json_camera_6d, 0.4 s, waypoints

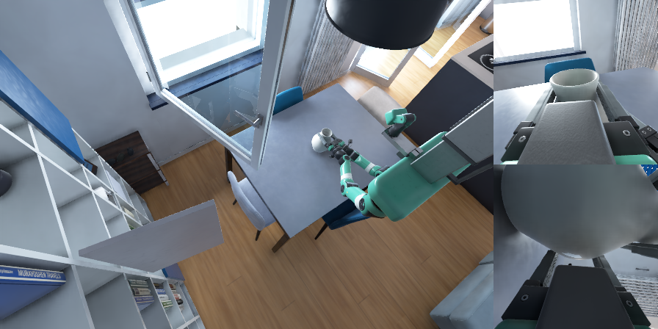R 575 -209 1806, -69 -63 35, 1 -49 -87, 59. L 530 -219 1709, -41 -80 43, 91 -34 24, 70. Base. Camera 2310, 4 -45 -89
{"right": {"position": [0.575, -0.209, 1.806], "rotation": [-0.721, 0.601, -0.346, 0.007, -0.493, -0.870], "gripper": 0.059}, "left": {"position": [0.530, -0.219, 1.709], "rotation": [0.044, -0.492, -0.870, 0.909, -0.341, 0.238], "gripper": 0.070}, "base": [0.000, 0.000, 0.000]}

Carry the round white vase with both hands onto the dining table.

{"right": {"position": [0.573, -0.204, 1.815], "rotation": [-0.720, 0.604, -0.342, 0.002, -0.490, -0.872], "gripper": 0.059}, "left": {"position": [0.530, -0.216, 1.717], "rotation": [0.038, -0.489, -0.872, 0.910, -0.344, 0.232], "gripper": 0.061}, "base": [0.000, 0.000, 0.000]}
